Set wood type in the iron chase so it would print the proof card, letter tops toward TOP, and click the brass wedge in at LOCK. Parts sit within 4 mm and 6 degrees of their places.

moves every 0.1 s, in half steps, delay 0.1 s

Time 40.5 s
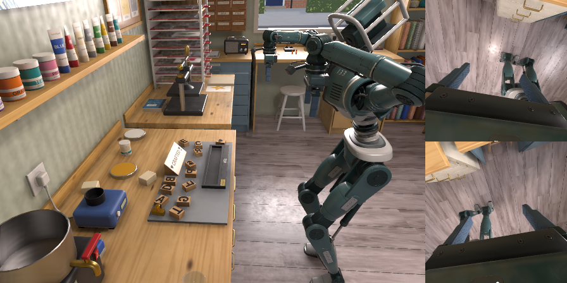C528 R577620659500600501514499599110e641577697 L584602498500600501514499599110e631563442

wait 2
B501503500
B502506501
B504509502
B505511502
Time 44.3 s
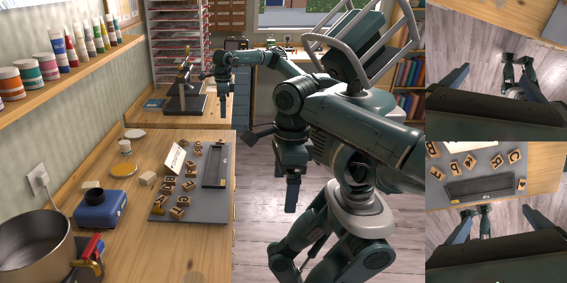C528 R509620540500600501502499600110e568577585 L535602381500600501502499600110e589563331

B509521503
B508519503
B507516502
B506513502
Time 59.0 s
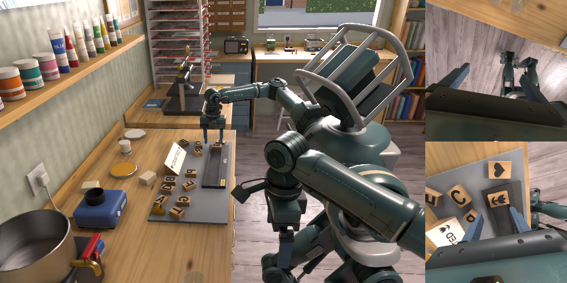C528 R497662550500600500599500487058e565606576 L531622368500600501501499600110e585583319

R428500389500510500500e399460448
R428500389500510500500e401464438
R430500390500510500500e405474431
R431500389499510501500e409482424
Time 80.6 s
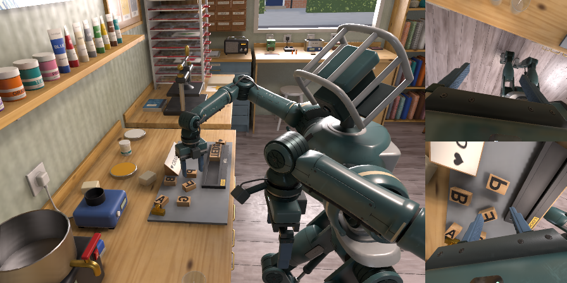C528 R477663491500600500584500554058e528597546 L531622368500600501501499600110e585583319

R488510476499490501500
hold
R499502499
hold
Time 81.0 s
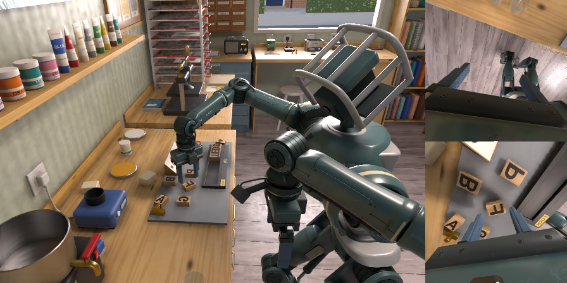C528 R476664488500600500582501558058e526598544 L531622368500600501501499600110e585583319

hold
hold
R501512501
R500522500500498500500
R499534501
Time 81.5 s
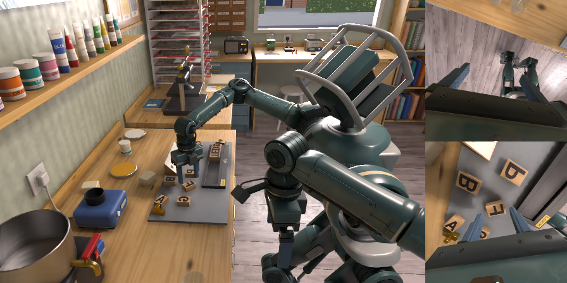C528 R476667488500600500581501558058e526599544 L531622368500600501501499600110e585583319

R500538500
R500528500
R500514500501500499475
hold
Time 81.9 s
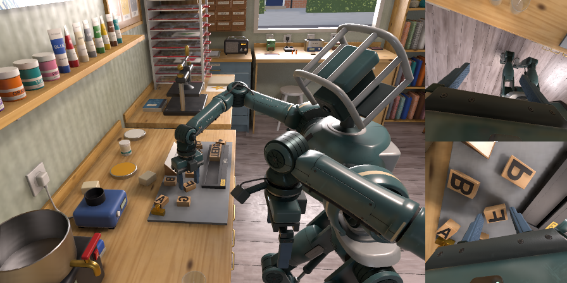C528 R476672488500600500581500558057e525602543 L531622368500600501501499600110e585583319

hold
hold
hold
hold
R500496500
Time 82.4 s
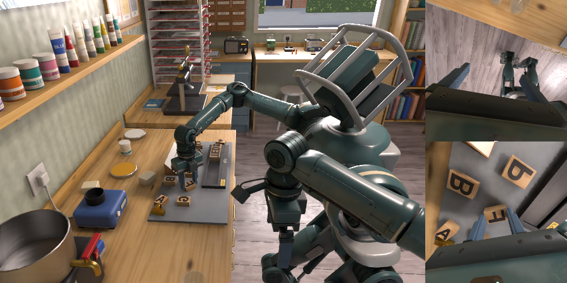C528 R476672488500600500581500558044e525602543 L531622368500600501501499600110e585583319

R501482501
R506464509499504501500
R518448530500516500500
R535444556500528500500e546470550
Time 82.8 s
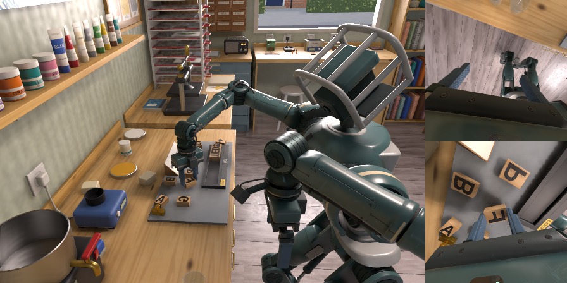C528 R477666491500600500584500554044e527599546 L531622368500600501501499600110e585583319

R551462581500540500500e565478570
R564486600500550500500e579498582
R566500608500556497500e589512583
R565502607500556497500e594522576
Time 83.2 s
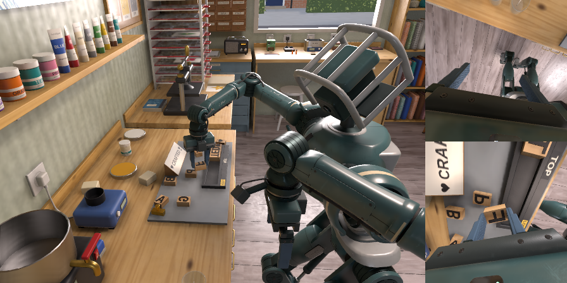C528 R490661511499600500598501522044e544597563 L531622368500600501501499600110e585583319

R559502596500548500500e591522562
R551504581501540499500e576526546
R530508551501526499500e546524528
R514514523501512499500e518512510
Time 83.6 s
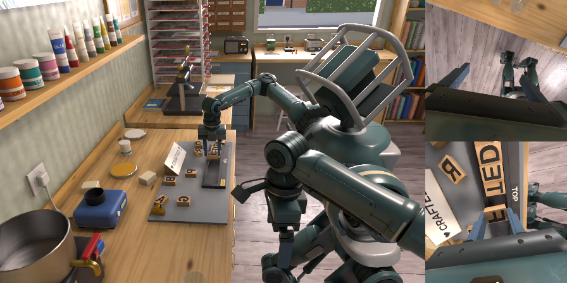C528 R500662528499600500600501492044e560603574 L531622368500600501501499600110e585583319

R504512507
hold
hold
hold
hold
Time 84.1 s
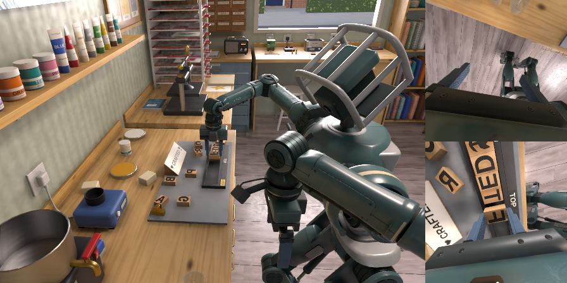C528 R500663529500600500600500491044e561603574 L531622368500600501501499600110e585583319

R500510500
R500520503
R501528504
R500528503
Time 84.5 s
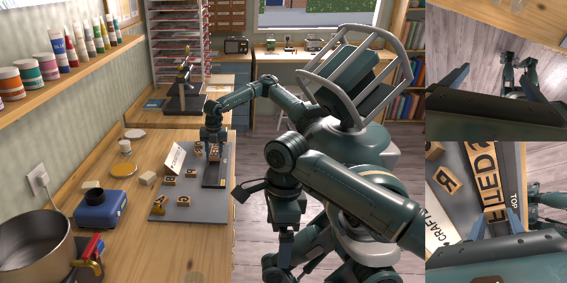C528 R500667529500600500600500491044e560604574 L531622368500600501501499600110e585583319

R500522503
R500516503
R501510504
R501506504
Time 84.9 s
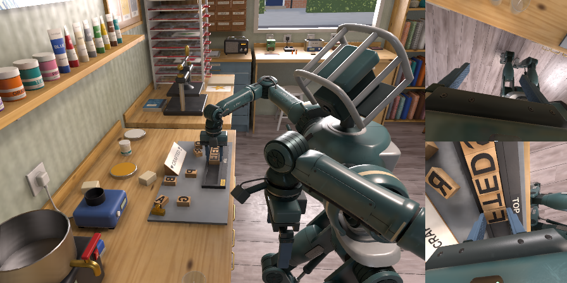C528 R500670530500600500600500491044e560605574 L531622368500600501501499600110e585583319

R500502503
hold
hold
R499500501500500500511
hold
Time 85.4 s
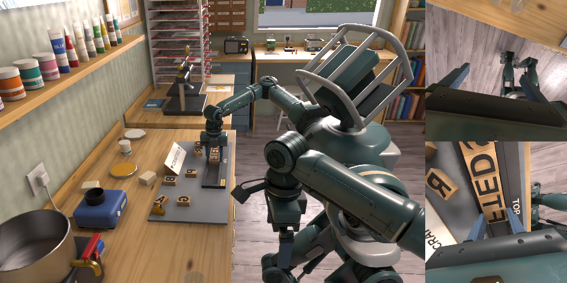C528 R501671530500600500600500491044e561606574 L531622368500600501501499600110e585583319

R500500500
hold
R501488499
R499470499
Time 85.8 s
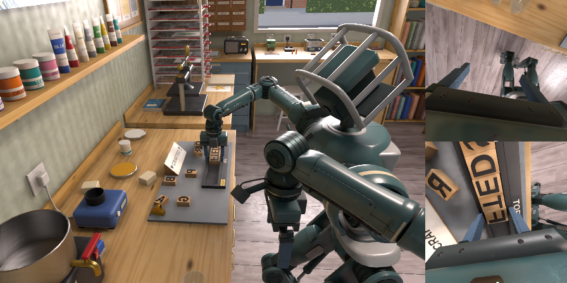C528 R500671530500600500600500491055e561605574 L531622368500600501501499600110e585583319

R490462487499494501500
R475468469500482500500
R454480441500468500500e434468461
R433492414500454500500e409464441
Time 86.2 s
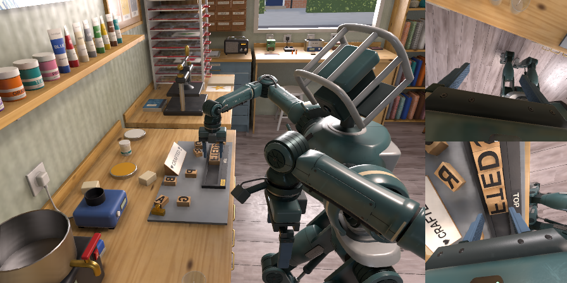C528 R497664525500600500600500500055e554601570 L531622368500600501501499600110e585583319

R418498398500446500500
R415500393500444500500
R415500393500442500500
R415498393500442503500
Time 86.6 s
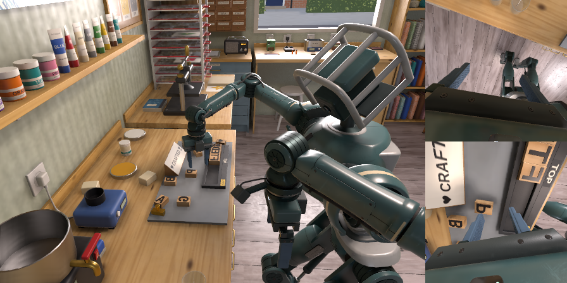C528 R480663504500600500592500539055e532598552 L531622368500600501501499600110e585583319

R415498393500442503500
R415500393500442503500
R417500397500444500500
R424498407500450500500
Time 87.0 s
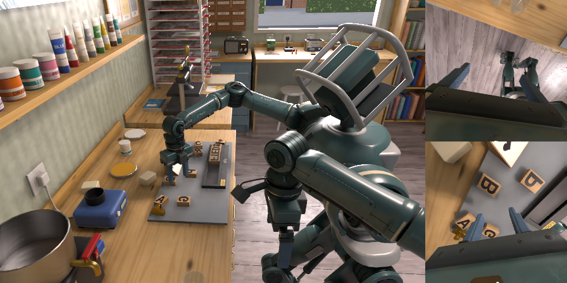C528 R462663480500600500568500574055e517601527 L531622368500600500501500600110e585583319

R442502428500462503500
R467508460500478503500
R486510486500490503500
hold
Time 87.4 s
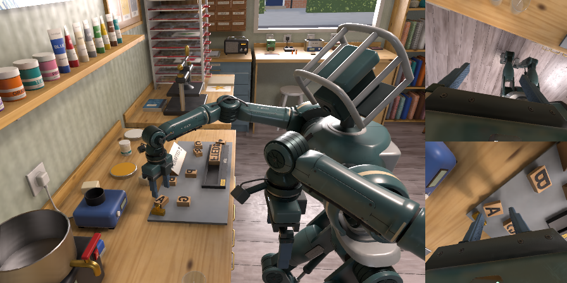C528 R452664467500600500548500588055e513605512 L531622368500600501501499600110e585583319

hold
R499500501
hold
hold
hold
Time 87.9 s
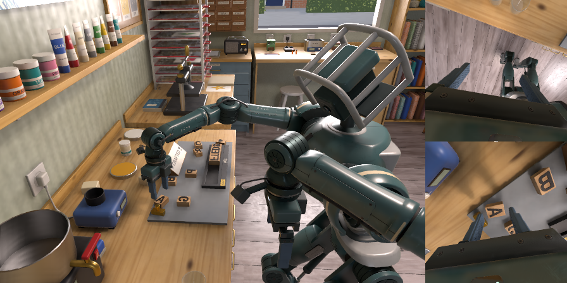C528 R452664467499600500548500588055e513605512 L531622368500600501501499600110e585583319

R500510500
R499522501
R497532500
R497536500
R500528500
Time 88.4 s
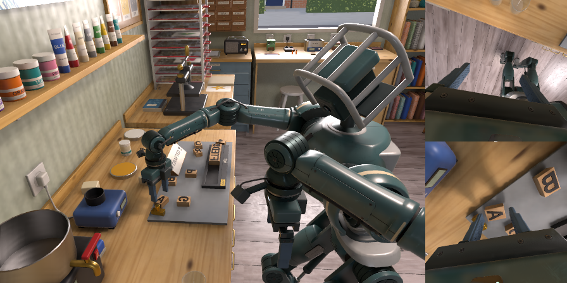C528 R452669467500600500548500588055e513608511 L531622368500600501501499600110e585583319

R500514500500500500478
hold
hold
R500500500
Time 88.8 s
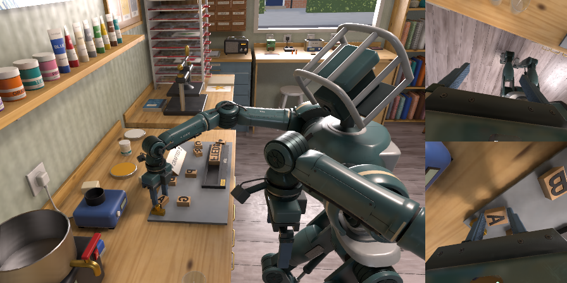C528 R452672467500600500548500588044e512609511 L531622368500600501501499600110e585583319

R500498500
R501482501
R506464506500504500500e506470509
R524448524500516500500e511460540
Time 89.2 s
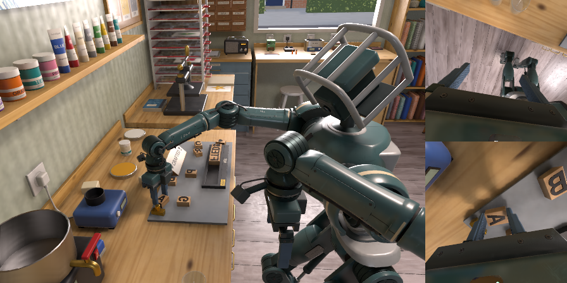C528 R452670467500600500548500588044e513607512 L531622368500600501501499600110e585583319

R540442547499528499500e523452572
R560460570499542499500e534460601
R577486585499552499500e546470617
R585500593499558499500e558476617
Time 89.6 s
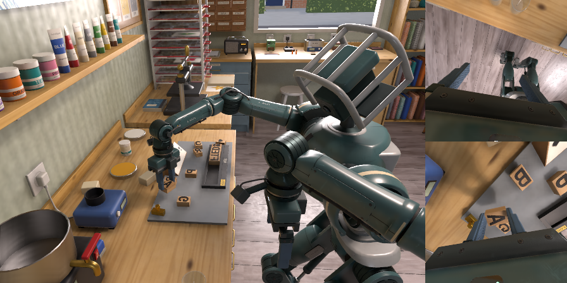C528 R462661479499600500568501574044e520598532 L531622368500600501501499600110e585583319

R585502596500558497500e566482608
R585502596500558497500
R583500595500560497500
R585500593500560497500
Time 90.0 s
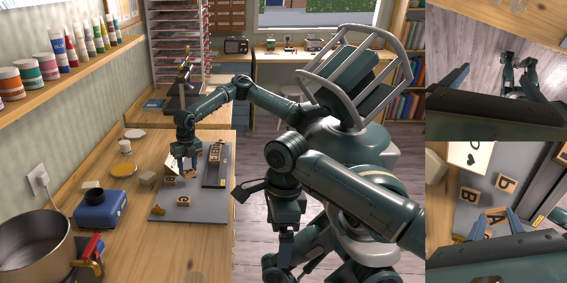C528 R479661499499600499592501539044e535596555 L531622368500600501501499600110e585583319

R583502592501558499500
R574502585501552499500
R563504570499542499500
R540510544499526499500
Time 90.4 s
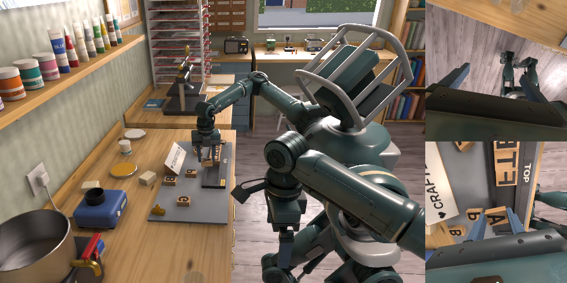C528 R496661518499600500600501500044e554600570 L531622368500600501501499600110e585583319

R518516521501512499500
hold
R500504500
hold
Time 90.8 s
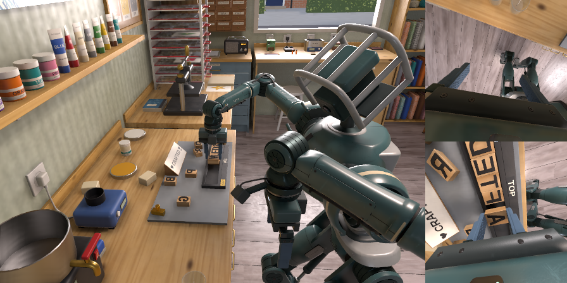C528 R500663522500600500600500491044e556601572 L531622368500600501501499600110e585583319

R500500500
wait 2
R501510504500502500500
R501520507
R501528507
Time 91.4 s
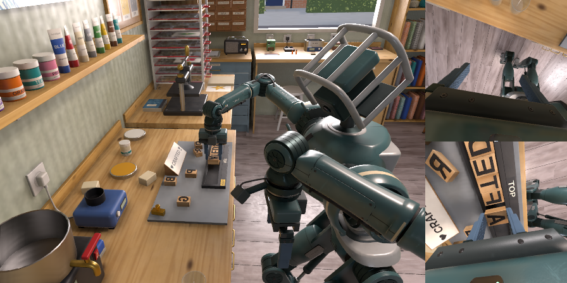C528 R500665523500600500600500490044e557602572 L531622368500600501501499600110e585583319

R499528504
R500522503e500500500
R500514503
R501508501
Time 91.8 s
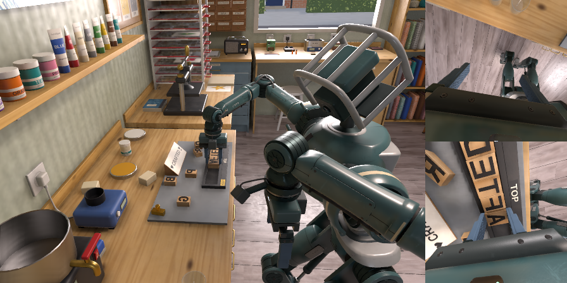C528 R500670523500600500600500490044e556603572 L531622368500600501501499600110e585583319

R501508501
hold
hold
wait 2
R500502500500500500510
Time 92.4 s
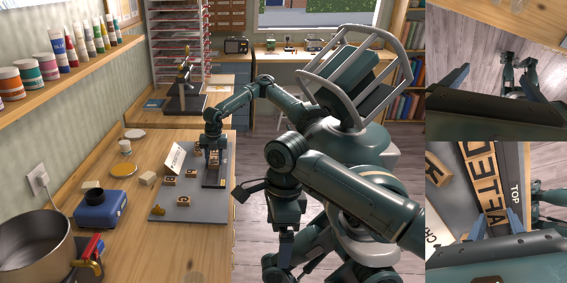C528 R500671524500600500600500490044e557603572 L531622368500600501501499600110e585583319

R500502500500500500509
hold
hold
R500490500
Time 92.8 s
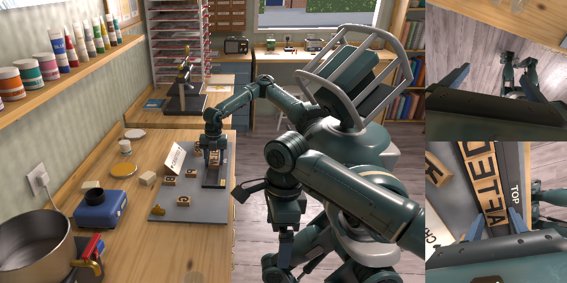C528 R500671524500600500600500490053e557603572 L531622368500600501501499600110e585583319

R500474500
R496464507500508500500
R488462517500520500500
R475472535500540500500
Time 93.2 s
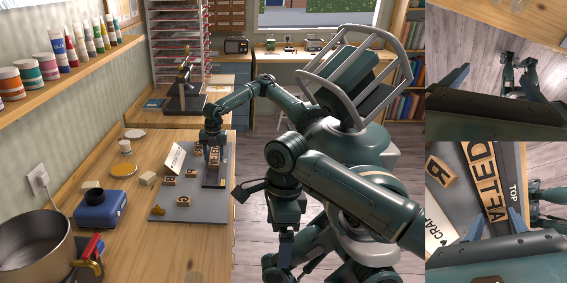C528 R499664525500600500599500484053e558602572 L531622368500600501501499600110e585583319

R461488560500566500500
R452498577499584499500e500498500
R448502584499592499500e493494496
R448500578500590500500
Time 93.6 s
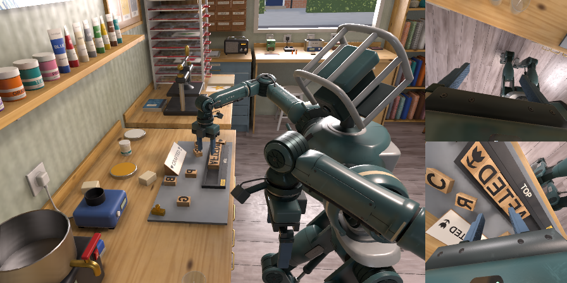C528 R489663540500600499574499433053e557602572 L531622368500600501501499600110e585583319

R455500569503580500500
R468504550503556500500
R483508528501530501500
R493508510501512501500
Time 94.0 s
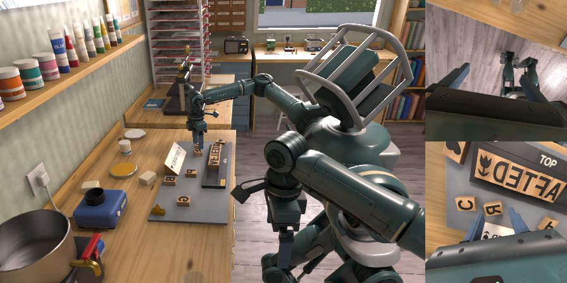C528 R482663551500600500539500408053e555602571 L531622368500600501501499600110e585583319

R499506501
R500502500500500500500
hold
hold
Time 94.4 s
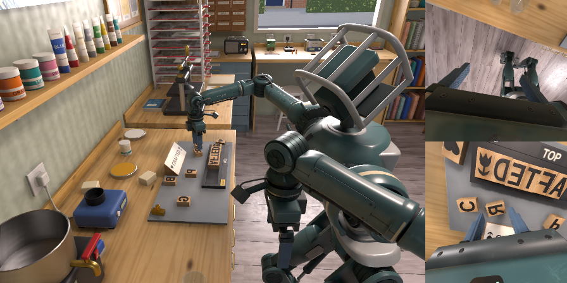C528 R482664551500600500537500407053e554602571 L531622368500600501501499600110e585583319

hold
R500512500
R500524500
R501534501
R499536501
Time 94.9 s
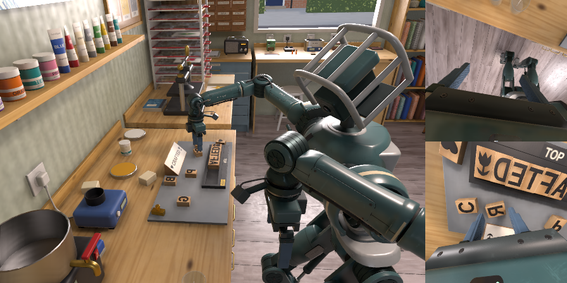C528 R482667551500600500537500407053e554603571 L531622368500600501501499600110e585583319

R499528501
R500512500500500500480
R500504500
hold
